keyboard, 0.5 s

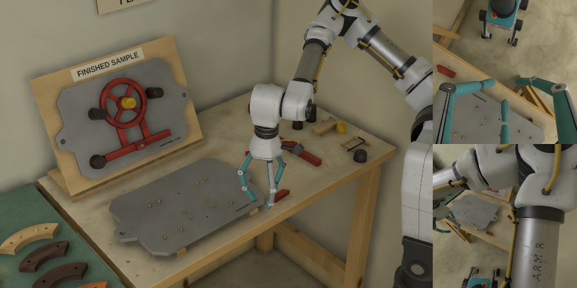R 106 990 1235, 0 100 0, -73 0 -68, 44, tips 0 -28 200, 25 15 200, -25 15 200. Base. Camera 1141, -1 55 83, 100 2 0

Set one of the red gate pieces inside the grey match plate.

> d15 f21 w42 e8 x6 thumb 0 3 0 index 0 -1 0 middle 0 -1 0
